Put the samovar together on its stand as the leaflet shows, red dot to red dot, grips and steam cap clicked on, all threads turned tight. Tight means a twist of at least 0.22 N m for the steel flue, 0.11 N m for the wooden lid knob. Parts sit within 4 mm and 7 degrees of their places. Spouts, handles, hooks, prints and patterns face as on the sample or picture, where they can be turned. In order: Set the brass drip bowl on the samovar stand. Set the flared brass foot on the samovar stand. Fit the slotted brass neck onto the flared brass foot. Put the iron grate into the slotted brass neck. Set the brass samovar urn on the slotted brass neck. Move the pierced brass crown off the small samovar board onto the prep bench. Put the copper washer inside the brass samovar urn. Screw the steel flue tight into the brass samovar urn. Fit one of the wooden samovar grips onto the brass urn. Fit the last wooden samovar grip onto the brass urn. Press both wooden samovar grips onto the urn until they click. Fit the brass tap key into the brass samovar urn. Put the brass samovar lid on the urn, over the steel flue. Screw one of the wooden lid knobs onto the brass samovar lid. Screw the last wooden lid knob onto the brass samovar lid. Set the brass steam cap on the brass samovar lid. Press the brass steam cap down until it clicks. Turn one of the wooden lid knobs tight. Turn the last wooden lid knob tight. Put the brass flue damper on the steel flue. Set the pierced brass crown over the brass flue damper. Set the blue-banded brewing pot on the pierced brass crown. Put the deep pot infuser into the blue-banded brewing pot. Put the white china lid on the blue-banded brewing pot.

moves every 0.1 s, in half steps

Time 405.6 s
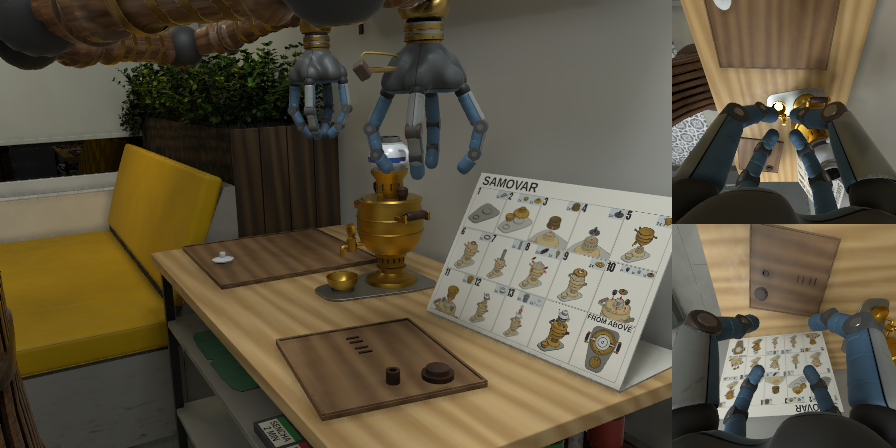C512 R533530494500600500532500595100t500440679i560500679m500560679r440500679e498473397 L489525613501600499532501595028t500524678i524500678m500477678r476500678e402472666

L400512546i501500501r499500501e409508540
L400514546e404476537
L401514544m500499500e401476532
L401514544500500502500e401504525
L404512545e402512521
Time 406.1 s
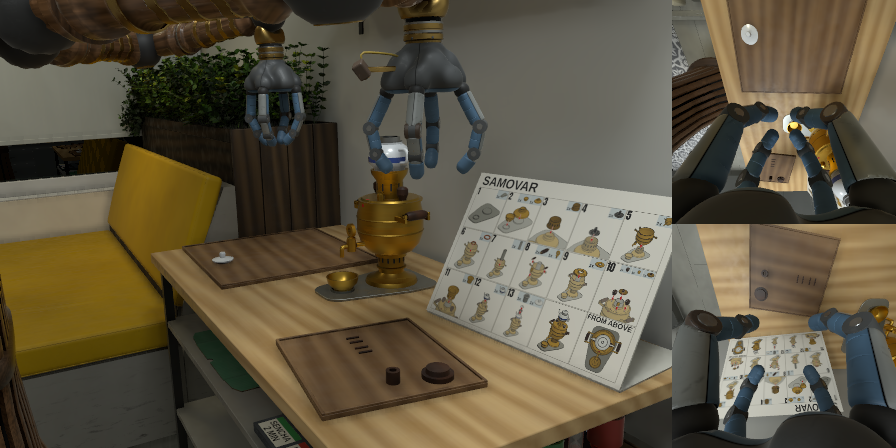C512 R533530494500600500532500595100t500440679i560500679m500560679r440500679e498473397 L462529626501600499532500595032t500526679i526500679m500475679r474500679e373471676

L404514545
L403516543
L405522543e396518502
L407532541e399520497
L414548537e406528492
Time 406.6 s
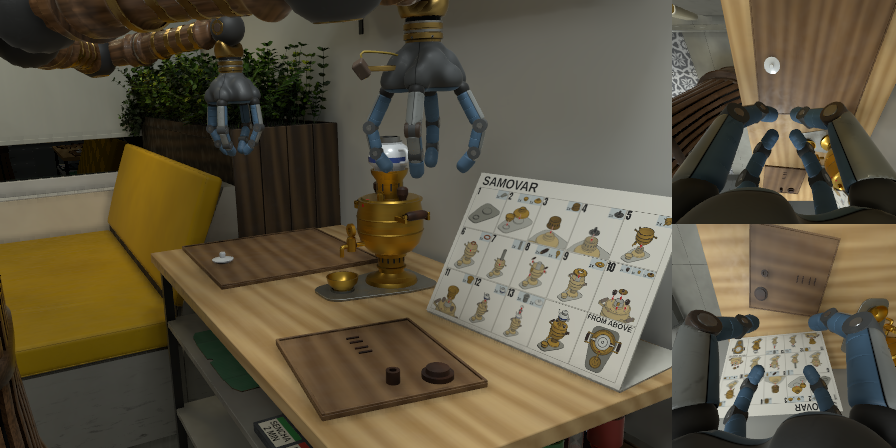C512 R533531494500600500532500595100t500440679i560500679m500560679r440500679e498473397 L436537638501600499532501595032t500526679i526500679m500475679r474500679e342476678

L426564534
L442574526
L455590519
L472598511502500501500
L485602506e487546489
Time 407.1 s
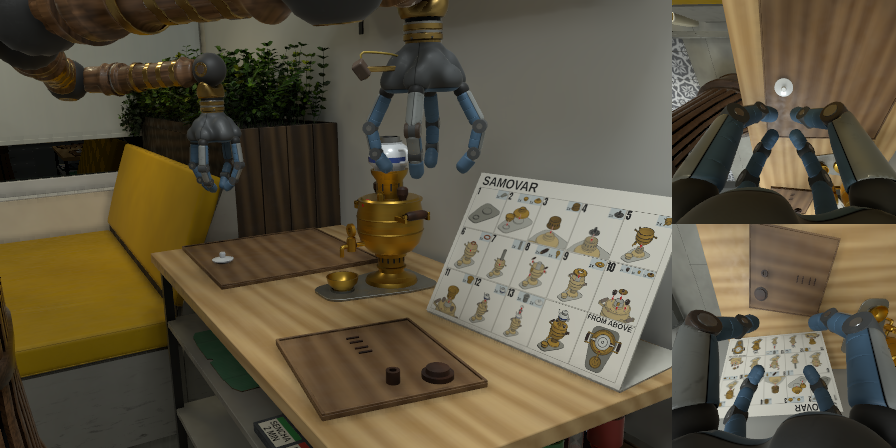C512 R533530495500600500532500595100t500440679i560500679m500560679r440500679e498473397 L424561644500600499532501595032t500526679i526500679m500475679r474500679e324490674

L492602502e495546489
L496600499
L499594496
L500584498
L498570499
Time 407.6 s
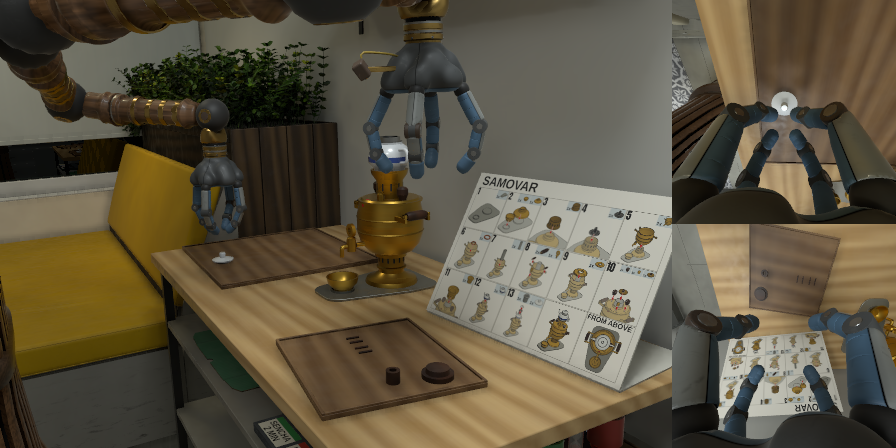C512 R533530495500600500532500595100t500440679i560500679m500560679r440500679e498473397 L423588644499600499532501595032t500526679i526500679m500475679r474500679e323504670

L498556499
L497542497
L500528498
L500514498
hold
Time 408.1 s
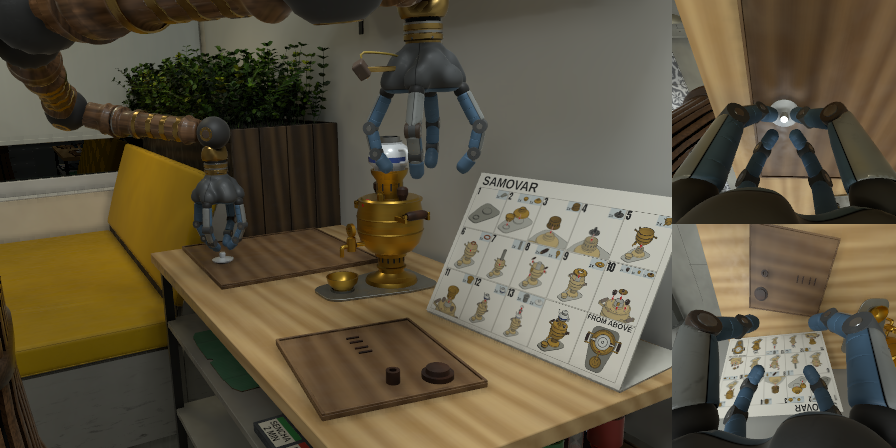C512 R533530495500600500532500595100t500440679i560500679m500560679r440500679e498473397 L423597644500600500532500595032t500526679i526500679m500475679r474500679e323509668

hold
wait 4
L500500498
L501500498
hold
hold
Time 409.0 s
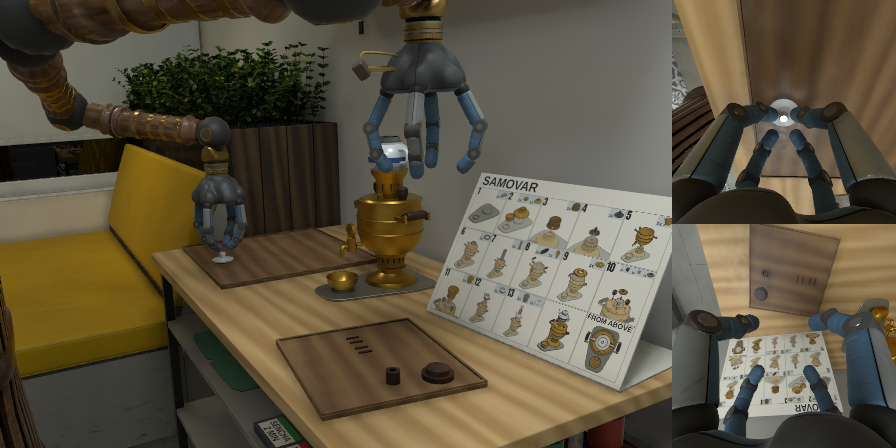C512 R533530494500600500532500595100t500440679i560500679m500560679r440500679e498473397 L423597644500600500532500595032t500526679i526500679m500475679r474500679e323509668

L498498499
L498500499
L498510500
L500520500
L500524498
L500522498t500496500i497500500m500503500r503500500
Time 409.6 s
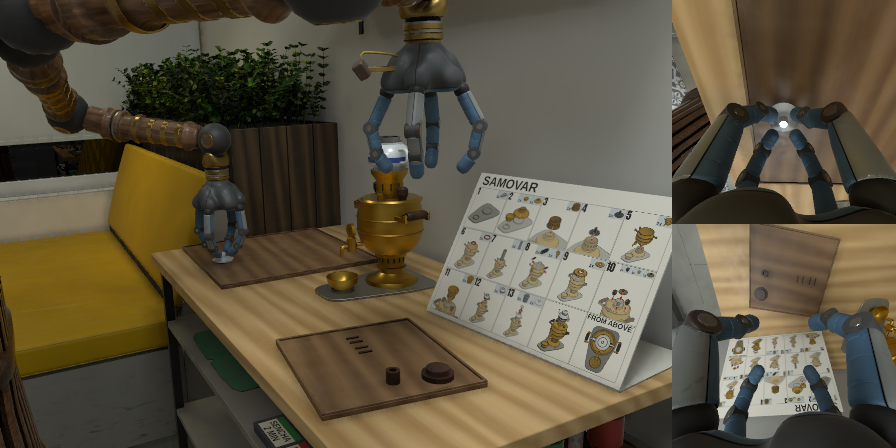C512 R533530495500600500532500595100t500440679i560500679m500560679r440500679e498473397 L423601644500600500532500595032t500526679i526500679m500475679r474500679e324511668

L498514499t500491500i491500500m500508500r509500500
L498506499t500488500i488500500m500512500r512500500
Lt500496498i495500498m500505498r505500498
Lt500492496i488500494m500512494r512500494
Lt500488493i484500491m500516491r516500491
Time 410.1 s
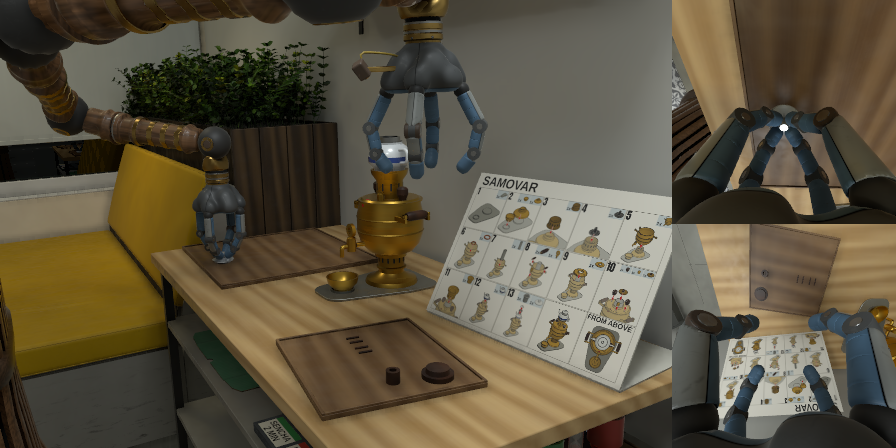C512 R533530494500600500532500595100t500440679i560500679m500560679r440500679e498473397 L423603644500600500532500595011t500516678i516500678m500484678r485500677e324512667

Li483500491m500516491r516500491
Lt500489494
Lt500489494
Li485500492
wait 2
L500486498
L501468498501500498500
L507448494
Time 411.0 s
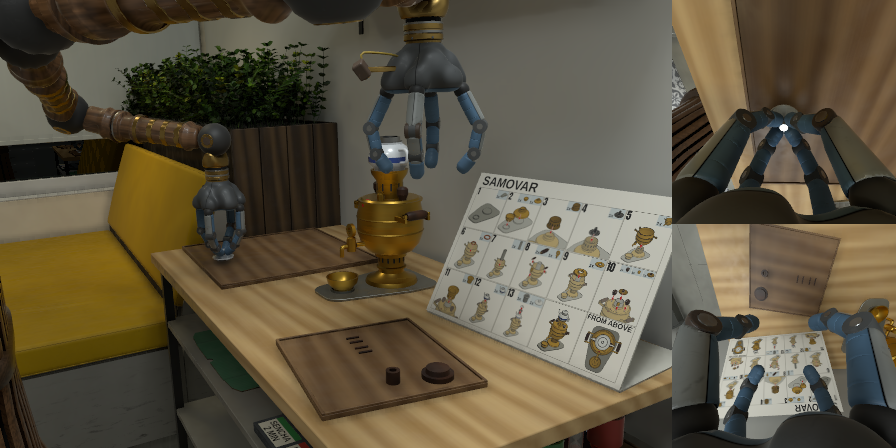C512 R533530495500600500532500595100t500440679i560500679m500560679r440500679e498473397 L424600644500600500532500595010t500515678i515500678m500485678r485500678e323511668

L518434490501500498500
L535426482501500498500
L547424474501500498500
L559426470501500496500
L564432466501500496500
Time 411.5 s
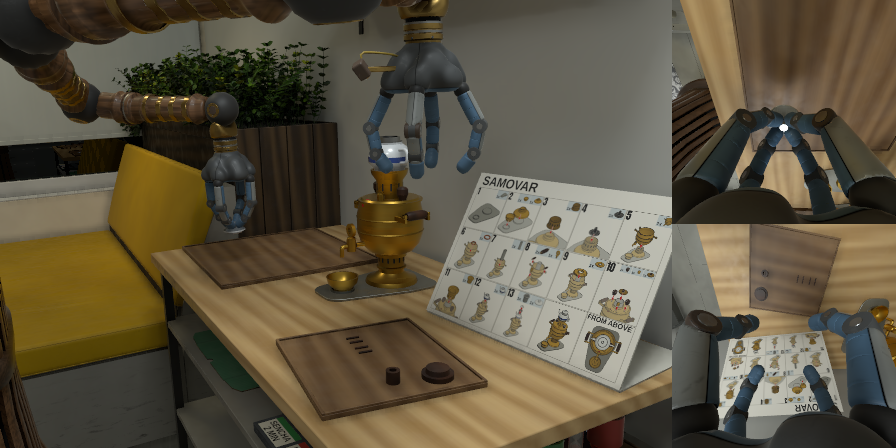C512 R533530494500600500532500595100t500440679i560500679m500560679r440500679e498473397 L435580638503600502532497595010t500515678i515500678m500485678r485500678e334505672

L567436463501500496500
L571440463503500495500
L571442463503500495500
L571442463503500493500
L571442463503500493500
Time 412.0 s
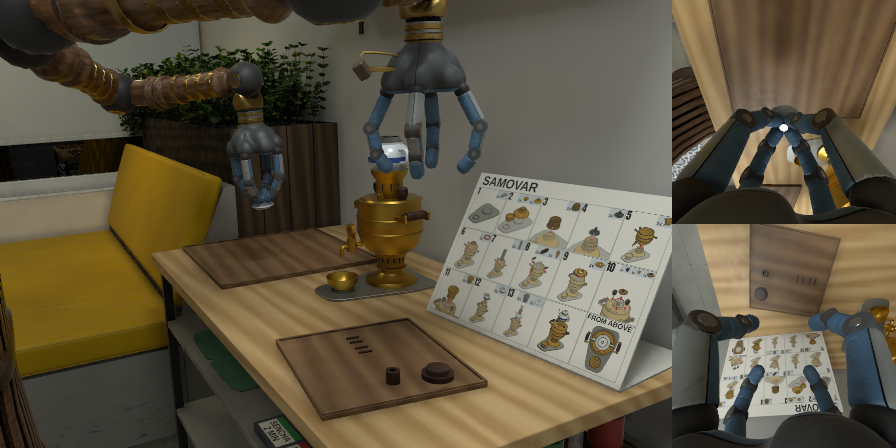C512 R533530494500600500532500595100t500440679i560500679m500560679r440500679e498473397 L455563628508600504531494595010t500515678i515500678m500485678r485500678e357499675

L571444463503500493500e590470497
L571444463503502493500
L571442463503502493500
L571442463503500493500
L571442463503500493500
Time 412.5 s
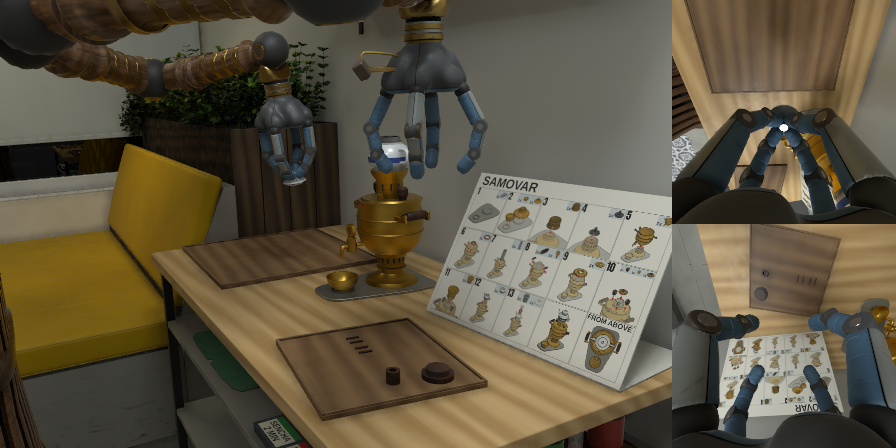C512 R533530494500600500532500595100t500440679i560500679m500560679r440500679e498473397 L476547618513599507531490594010t500515678i515500678m500485678r485500678e381491672

L571444463503500493500
L571444463503500493500e578464475
L569442463503500493500e577460471
L569442463503500493500e575462468
L570442465503500493500e572466465
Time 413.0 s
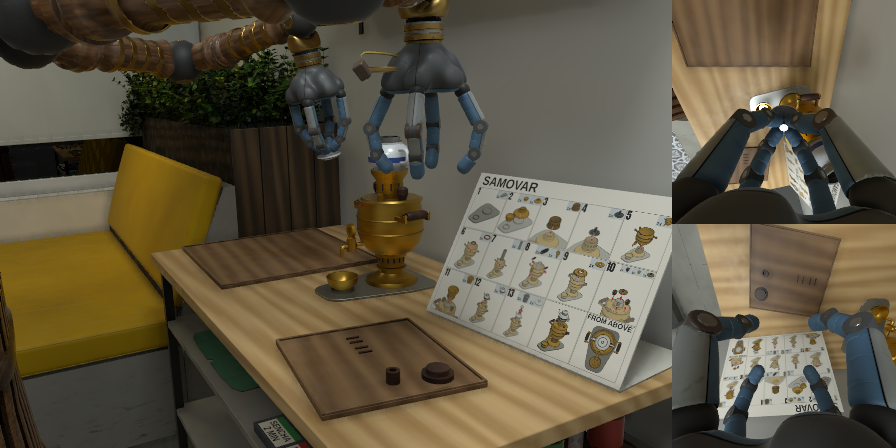C512 R533530494500600500532500595100t500440679i560500679m500560679r440500679e498473397 L496532607518598509531486594010t500515678i515500678m500485678r485500678e403480665

L570442465503500493500e571466461
L569446463t500488493i485501492m500516491r514501492e572462456
L570448465503500495500
L564454468503500493500
L557464470
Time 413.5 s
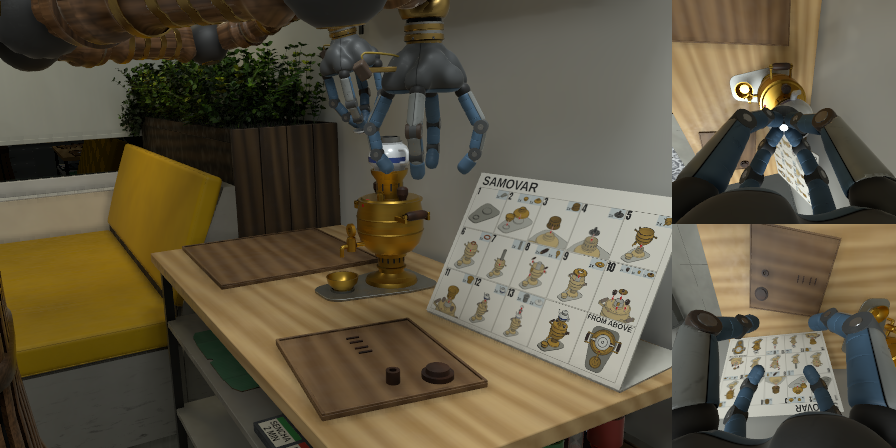C512 R534530494500600500532500595100t500440679i560500679m500560679r440500679e498473397 L517517597521597511530483594010t500515678i515500678m500485678r485500678e421470653

L546484477501500496500
L537498481
L522510489
L507516496
L500510500
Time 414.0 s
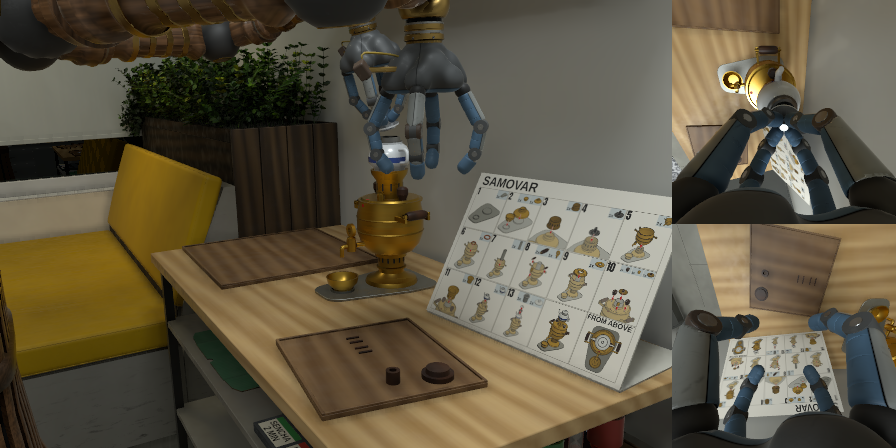C512 R533530494500600500532500595100t500440679i560500679m500560679r440500679e498473397 L526517592523597512530482594010t500515678i515500678m500485678r485500678e428470647

hold
hold
hold
hold
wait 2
L495498503
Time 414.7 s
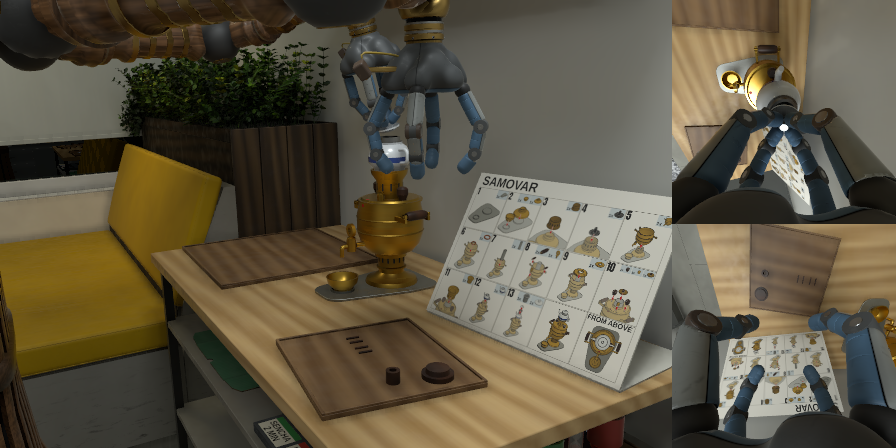C512 R533530494500600500532500595100t500440679i560500679m500560679r440500679e498473397 L526518592523597511530482594010t500515678i515500678m500485678r485500678e428470647

hold
hold
hold
L499502504497500507500
L503506505495500515500
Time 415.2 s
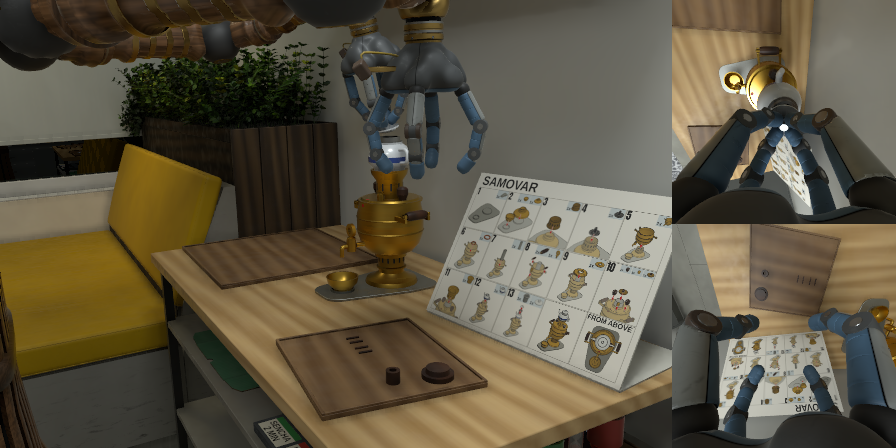C512 R533530494500600500532500595100t500440679i560500679m500560679r440500679e498473397 L526518593519598510530484594010t500515678i515500678m500485678r485500678e429470646

L505508505494500520500
L505510505494500520500i486502492
L505510505495500515500
L503510505495500514500
L501508504495500512500
